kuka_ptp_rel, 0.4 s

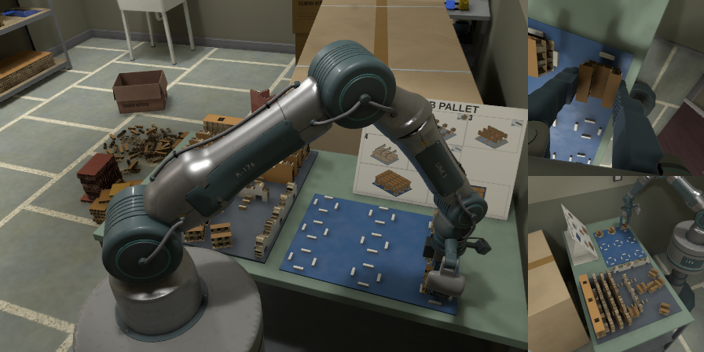R joints 111 53 93 0 35 -147, -187 -553 57, 0 1 -100, -58 82 0, 54. Torso joints 251. Base. Camera -543 114 872, 69 -43 -58, -56 -83 -5

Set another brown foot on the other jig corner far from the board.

PTP_REL {A1 0.46, A2 1.40, A3 -1.39, A4 0.15, A5 0.05, A6 0.21}
GRIP(47.8)
